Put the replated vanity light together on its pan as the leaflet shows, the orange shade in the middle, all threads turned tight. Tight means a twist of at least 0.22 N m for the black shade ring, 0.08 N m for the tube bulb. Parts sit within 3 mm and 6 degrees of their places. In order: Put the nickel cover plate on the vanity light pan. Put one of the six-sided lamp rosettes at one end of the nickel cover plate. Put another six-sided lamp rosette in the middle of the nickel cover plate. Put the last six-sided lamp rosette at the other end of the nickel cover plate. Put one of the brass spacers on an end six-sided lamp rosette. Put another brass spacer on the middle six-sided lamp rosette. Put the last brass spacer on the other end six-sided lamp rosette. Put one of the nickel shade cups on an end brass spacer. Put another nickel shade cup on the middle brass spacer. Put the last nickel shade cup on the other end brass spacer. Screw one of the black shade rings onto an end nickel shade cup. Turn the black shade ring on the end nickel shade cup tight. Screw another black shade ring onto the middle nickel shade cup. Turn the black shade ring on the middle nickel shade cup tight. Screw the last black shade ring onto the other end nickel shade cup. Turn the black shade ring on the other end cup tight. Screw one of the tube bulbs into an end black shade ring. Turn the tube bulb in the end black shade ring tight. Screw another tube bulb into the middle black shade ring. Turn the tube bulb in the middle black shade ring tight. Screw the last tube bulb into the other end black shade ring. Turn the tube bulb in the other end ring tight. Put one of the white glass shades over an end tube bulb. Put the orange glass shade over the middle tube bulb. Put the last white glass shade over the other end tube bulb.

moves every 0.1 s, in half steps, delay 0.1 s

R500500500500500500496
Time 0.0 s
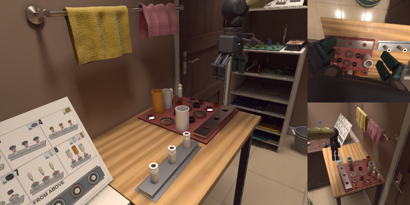C524 R567558429500600500420500440112e680459423

R500504503500490500500
R500512510500472500493
R499522518500452500500
R497530525500438500493e502544562
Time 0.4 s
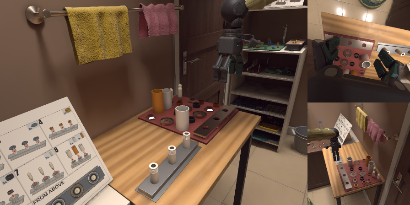C524 R567560431500600500430500429102e680461425

R496534528500432500500e504552568
R498536527500428500493e503552563
R498536527500428500500e502552559
R496536528500428500493e501552554
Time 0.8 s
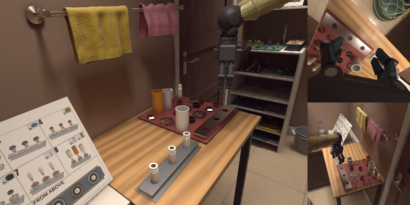C524 R567567437500600500476500403088e681471439

R496542528500428500500e500554553
R499546528500428500493e500556550
R498554527500430500500e498556547
R498562527500430500494e495560546
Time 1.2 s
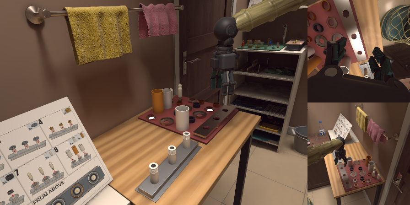C524 R566577443500600500531500405074e681483451

R498570524500436500500e493558543
R499574518500448500500e492552536
R498572511501464502500e491544527
R499568508501476502500e489538521
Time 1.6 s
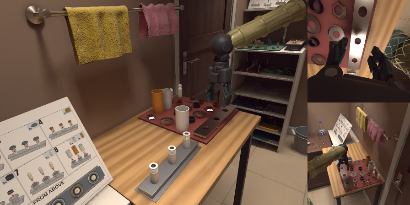C524 R565593448500600500569499428067e679496460

R499558506500488500500e489528516
R500548500500496500500e490520510
R500530497
hold
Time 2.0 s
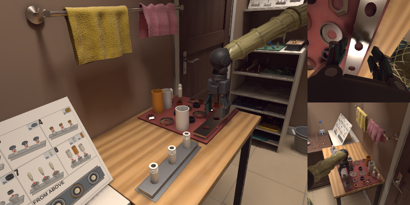C524 R565605449500600500575499434068e677503464

R500500500
hold
R500500500
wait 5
R500516500500498500500
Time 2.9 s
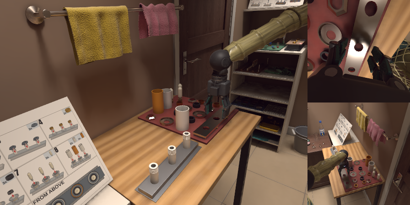C524 R565605449500600500575500434068e676503464

R500532500
R499536498
R499528498
R500516500
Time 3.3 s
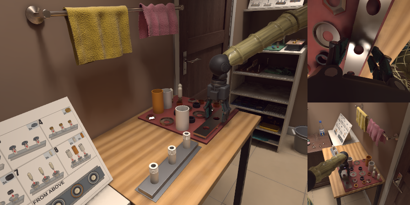C524 R565611449500600500576500435068e675505465

hold
hold
R499498498501500502478
hold
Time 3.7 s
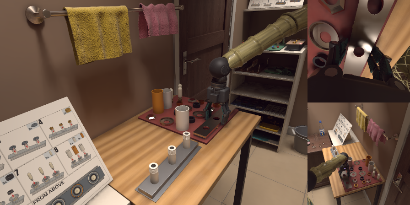C524 R565613449500600500576500434068e674506465

R500500500500500500500
hold
hold
hold
R499476498e507496500
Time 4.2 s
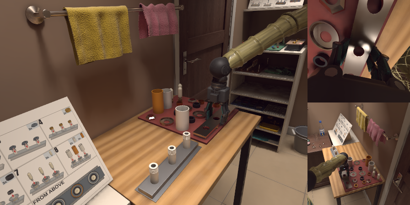C524 R565613449500600500576500435059e674506465

R496450498500502500500e511486494
R488424491500506500500e506470485
R476412478500510500500e493460475
R456418465500518500500e470458467
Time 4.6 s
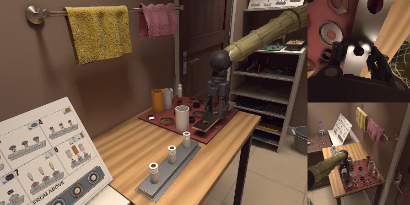C524 R564603448499600500574500433059e676503464

R442432456500526500500e451462462
R441450455500528500500e445468461
R447464457500524500500e449476466
R459474466500518500500e459484473
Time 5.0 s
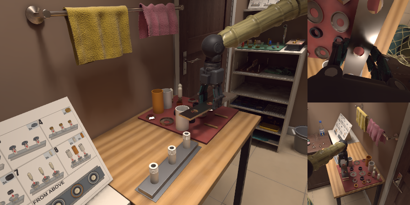C524 R553588440500600500561500421059e667494456

R470482477500514500500
R484490489
hold
hold
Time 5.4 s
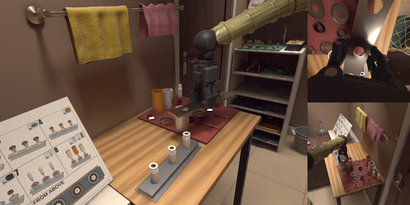C524 R546585434500600500552500415059e660491451

B500500501
B500500509
B500500525
R498498497 B500500541
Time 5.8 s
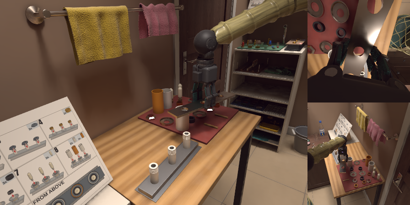C524 R545584433500600500553500415059e659492451

B500500554
R498498497 B500500562
R498498497 B500500565
B500500563
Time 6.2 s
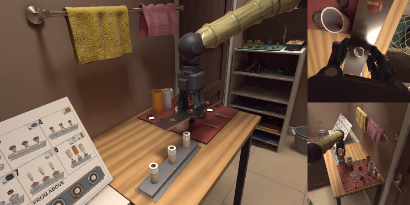C524 R527584412500600500566500425059e636491448

B500500557
B500500545
R503498501 B500500529
R503498503 B500500513
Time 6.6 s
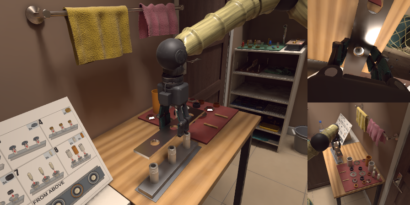C524 R510585387500600500578500437059e612491440

R504498505
hold
R500498500
hold
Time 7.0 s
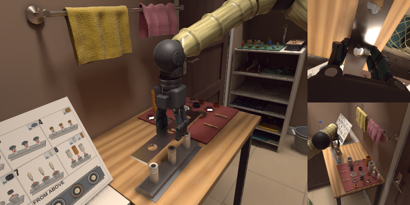C524 R509584384500600500579500439059e610491439

hold
hold
R499514498
R499530496
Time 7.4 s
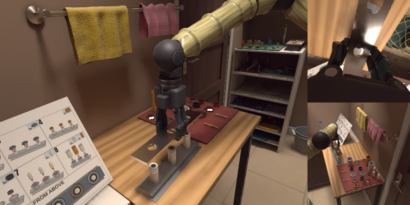C524 R509584384500600500579500439059e610491439

R499536496
R499536496
R501534496
R501526496e491514505
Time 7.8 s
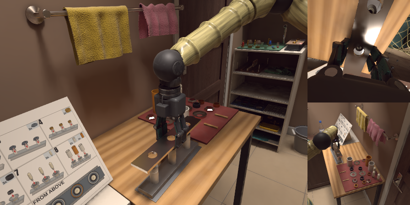C524 R509592383500600500579500439059e607494439

R499512498
hold
hold
hold
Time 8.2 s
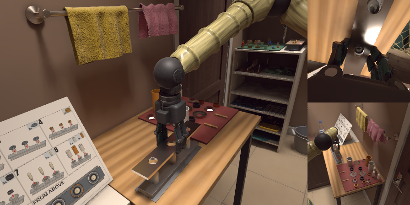C524 R509596383500600500579500439059e606496440

hold
hold
hold
R499498498
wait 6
R502500499
R502504499
R501508498500498500500
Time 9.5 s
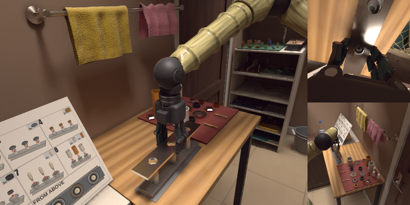C524 R509596383500600500579500439059e606496440

R501510498
R500510500
R500508500
R500508500
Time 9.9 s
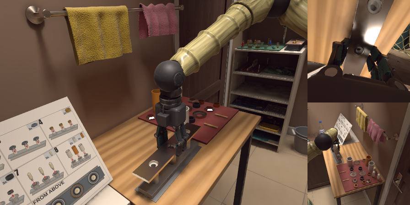C524 R509598383500600500580500439059e605496440

R502510499
R502510499
R500508500
R500508500
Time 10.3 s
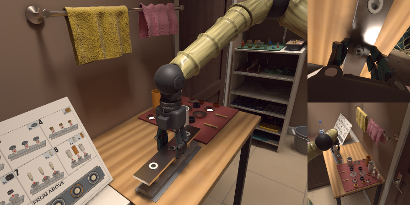C524 R509601383500600500580500439059e604497440

R499510498
R499510498
R500508500
R502508499
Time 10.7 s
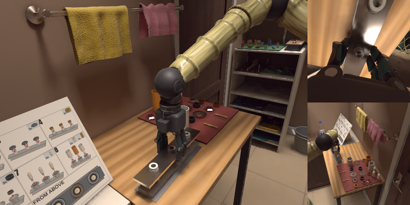C524 R509603383500600500580500439059e603498439

R502510499
R500510500
R500508500
R500508500
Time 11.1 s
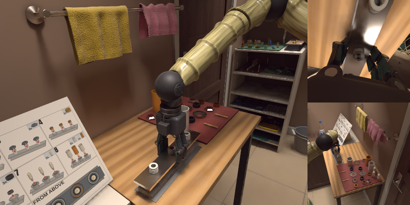C524 R509606383500600500580500439059e603499439

R499510498e495510504
R501510498
R502510499
R500508500
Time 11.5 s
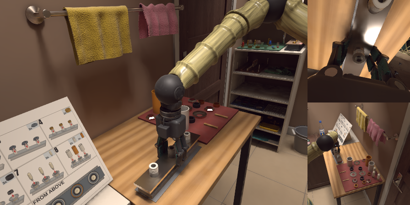C524 R509608383500600500580500439059e602500440

R500508500
R500508500
R500508500
R499508498
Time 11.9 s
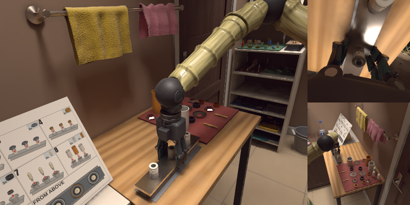C524 R509611383500600500580500439059e601501440

R499510498
R502508499
hold
hold
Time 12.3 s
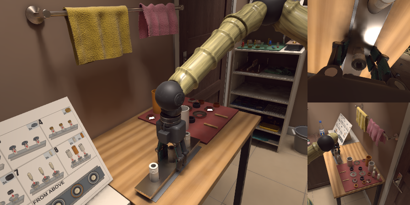C524 R509613383500600500580500439059e601502440

hold
R500500500500500500511
hold
hold
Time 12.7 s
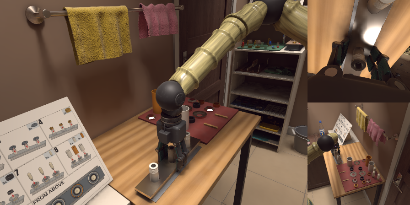C524 R509613383500600500579500439065e601502440

hold
hold
hold
R500474500
R499444502e518482503
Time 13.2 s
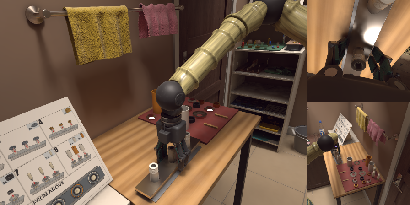C524 R509612383500600500579500439070e601502440

R497416509e529474506
R496406522500502500500e533470507
R490408545e534474511
R485418563499504498500e532484516
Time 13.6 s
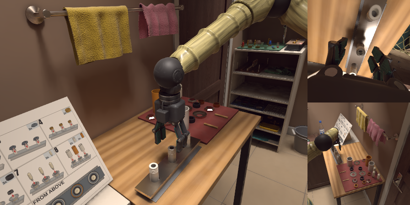C524 R508594387499600500579501439070e607496441

R483442582499504498500e525500522
R479464596500506500500e521510527
R477486603500506500500e512520528
R475500606502506499496e507524525
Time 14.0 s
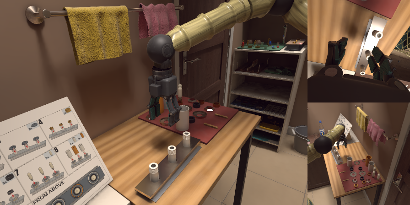C524 R504582405500600499577500436070e613495446

R477512605502506499500e503528524
R477520603500506500493e499532525
R477524603e497534524
R477526603502504501500e494536521
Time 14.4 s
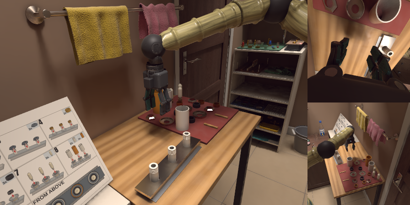C524 R498585429500600499574499433063e614502452

R477524603502506501500e493536517
R477524603502506501500e488538516
R479528596502506501500e486540515
R481536589502506499500
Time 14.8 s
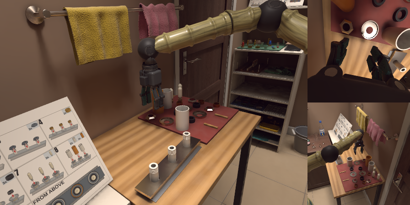C524 R493590452500600499571499430063e612510456

R482546572
R486554550502502501500
R493552525
R498542509
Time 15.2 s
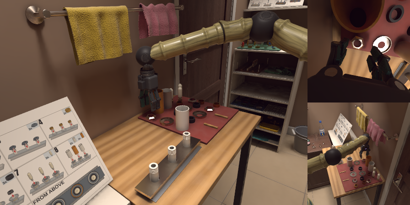C524 R490601466500600500569499428063e608519458

R500524500
hold
R499498498
hold
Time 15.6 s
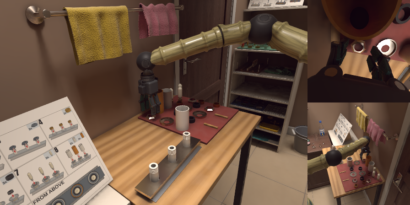C524 R490605467500600500569500428063e607522458

hold
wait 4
R499516498
R498534499e496522507
R498538501
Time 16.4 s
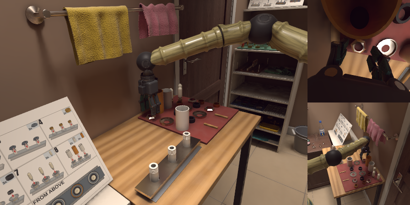C524 R490606466500600500569500428063e607522458

R501532502
R501516498
hold
hold
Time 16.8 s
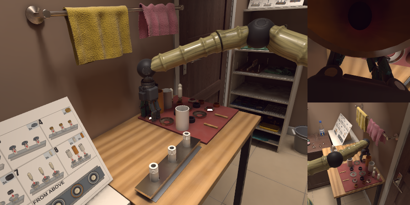C524 R490613467500600500569500428063e606526460

R500498500500500500472
hold
hold
hold
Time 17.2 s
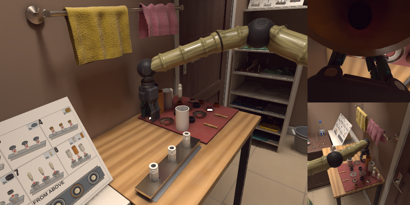C524 R490613467500600500569500428047e606526460

hold
hold
R500476492
R501454481
R502448449500498500500
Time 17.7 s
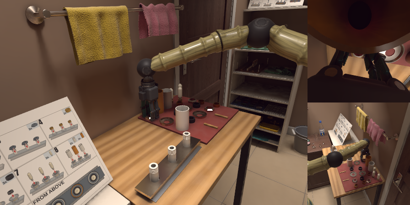C524 R490611466500600500569500428047e606524459

R502460416e506466486
R502472401500496500500
R503480397
R504482396498496499500
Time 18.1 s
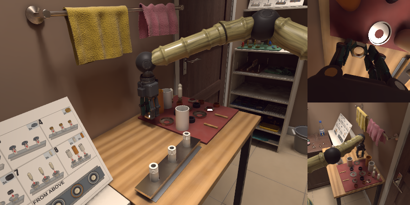C524 R490603450500600501571501429047e607516456

R504484394499494498500e488474474
R504484394500494500500e488476474
R504484394498496501500e485476471
R503482393498496501500e482476468
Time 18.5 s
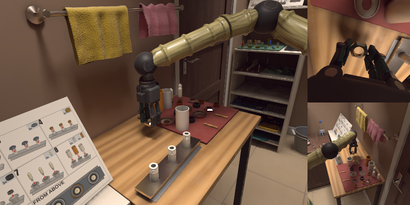C524 R491599427500600501573501432047e605510450

R502482395500496500500e481476466
R502484397499494498500
R504484396498494499500
R504484394498496501500
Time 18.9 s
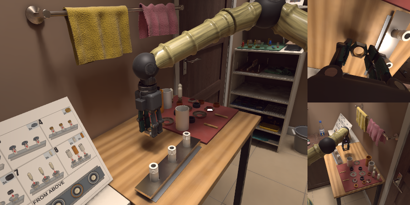C524 R492596404500600501575500434047e601504442

R504484394500496500500e477482457
R502482395500496500500e477486457
R502484397498496501500e476484455
R503492407498496501500e477488457
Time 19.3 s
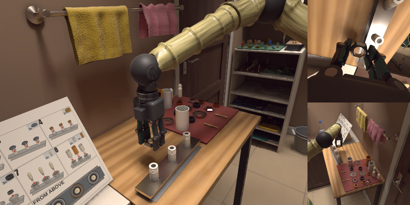C524 R493592381500600501577500437047e596499432

R502502422500496500500e476496463
R502518449e480504477
R501526477
R502518491
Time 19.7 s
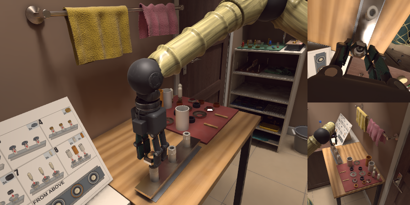C524 R493593364500600501579500439047e591498424

hold
hold
hold
hold
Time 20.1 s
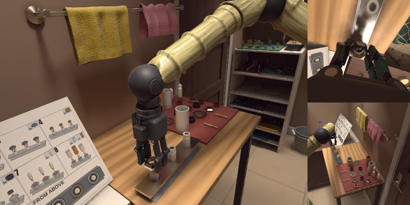C524 R493595363500600500579500439047e590498423

R501500502
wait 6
R500502500
R500506500
R499510498
R499510498
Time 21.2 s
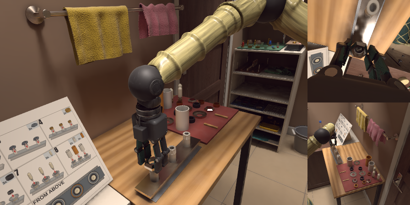C524 R493596363500600500579500439047e590499423

R502510499
R502510499
R500510500
R500510500
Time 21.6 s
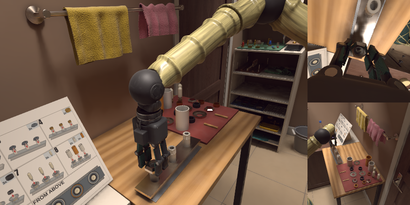C524 R494598363500600500579500439047e589499423

R500510500
R500510500
R500510500
R499510498
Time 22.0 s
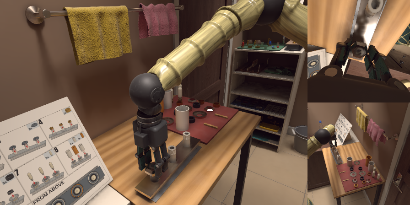C524 R493601363500600500579500439047e588500423

R499510498
R500510500
R500510500
R500510500
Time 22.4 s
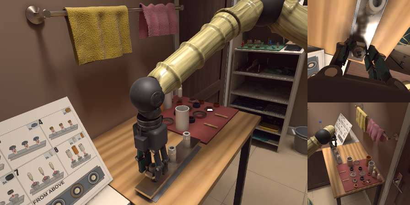C524 R493603363500600500579500439047e588501423

R502510499
R502510499
R500510500
R499510498e495512506
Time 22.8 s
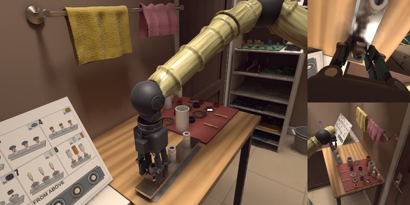C524 R494606363500600500579500439047e587502423

R499510498e495512506
R500510500e499506502
R500510500e498504501
R500510500e498504501
